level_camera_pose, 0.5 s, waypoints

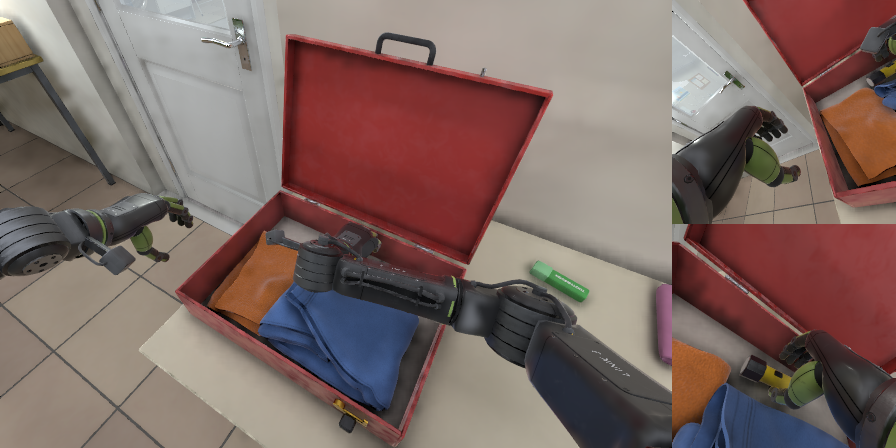R 33 566 415, 11 97 22, 48 -24 84, 47, tips 15 16 124, 21 78 126, 4 77 125, -13 78 121, -27 80 109. L -293 458 376, 9 97 24, -35 26 -90, 56, tips 15 -12 124, 21 -82 125, 4 -82 125, -12 -83 121, -28 -85 109. Base. Head 0 48. Camera 614, 0 74 67, 100 0 0
R508641354511597522548476584047t500500500i500500500m500500500r500500500l500500500 L427615344509597524465526410056t500500500i500500500m500500500r500500500l500500500 B500500500 E500500

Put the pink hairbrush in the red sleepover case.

R509625349512597521548475584046i500501500m500501500r500501500 L427615344509597524464526410056l500499500 B500501500
